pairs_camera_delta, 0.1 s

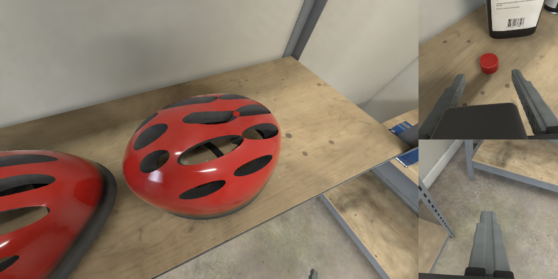R 417 535 615, 61 -3 79, 61 66 -44, 0. L -158 347 707, 31 -31 90, 92 32 -21, 66. Base. Camera 846, 0 -55 -83

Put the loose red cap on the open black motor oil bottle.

R: position x=+0 y=+0 z=+0 | L: position x=+0 y=+0 z=+0 rotation rx=+0.0 ry=+0.1 rz=+0.1 | base forward=+0 left=+0 turn_left=+0.0
